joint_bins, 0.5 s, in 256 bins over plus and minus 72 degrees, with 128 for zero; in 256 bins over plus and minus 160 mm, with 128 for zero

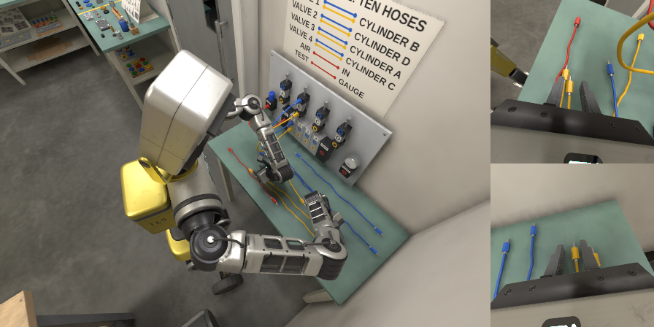R joints 77 27 -119 83 48 -97 -33, 481 -300 48, 21 -76 -61, -96 -27 0, 31. L joints 77 7 -118 86 88 -104 14, 328 133 49, -23 66 -71, 94 33 0, 31. Torso joints 465. Base. Camera 110 -379 986, 16 51 -84, 93 -37 -5

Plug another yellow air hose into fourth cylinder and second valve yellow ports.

125 127 128 124 128 130 128 57 122 122 126 113 131 123 125 55 128 128 128 128
